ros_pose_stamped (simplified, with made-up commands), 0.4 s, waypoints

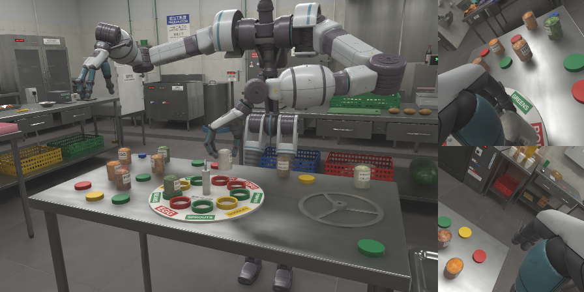R 618 -520 328, 0 0 -100, 100 0 0, 119, tips 21 -14 152, 30 130 154, 6 130 155. L 567 -18 110, 0 0 -100, -32 95 0, 45, tips 21 -23 153, 30 -88 154, 6 -88 155. Base. Camera 1666 423 445, -89 -37 -25, -38 92 -3
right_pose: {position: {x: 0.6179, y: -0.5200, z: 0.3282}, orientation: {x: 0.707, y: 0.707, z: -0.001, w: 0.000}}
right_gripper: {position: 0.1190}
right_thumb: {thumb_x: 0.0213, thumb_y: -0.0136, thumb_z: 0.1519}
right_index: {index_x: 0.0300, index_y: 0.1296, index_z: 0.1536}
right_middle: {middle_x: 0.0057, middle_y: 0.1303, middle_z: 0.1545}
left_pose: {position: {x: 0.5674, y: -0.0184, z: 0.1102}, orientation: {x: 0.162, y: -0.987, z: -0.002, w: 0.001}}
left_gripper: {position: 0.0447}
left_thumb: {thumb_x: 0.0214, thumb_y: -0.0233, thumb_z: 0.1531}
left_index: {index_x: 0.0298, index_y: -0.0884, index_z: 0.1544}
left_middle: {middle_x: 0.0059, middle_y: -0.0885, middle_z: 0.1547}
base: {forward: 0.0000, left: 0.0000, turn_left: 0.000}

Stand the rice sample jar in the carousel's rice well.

right_pose: {position: {x: 0.6178, y: -0.5202, z: 0.3282}, orientation: {x: 0.707, y: 0.707, z: 0.000, w: 0.000}}
right_middle: {middle_x: 0.0057, middle_y: 0.1302, middle_z: 0.1545}
left_pose: {position: {x: 0.6709, y: -0.1092, z: 0.1156}, orientation: {x: -0.053, y: -0.999, z: -0.002, w: -0.001}}
left_gripper: {position: 0.0301}
left_thumb: {thumb_x: 0.0243, thumb_y: -0.0580, thumb_z: 0.1440}
left_index: {index_x: 0.0291, index_y: -0.0659, index_z: 0.1483}
left_middle: {middle_x: 0.0065, middle_y: -0.0760, middle_z: 0.1511}
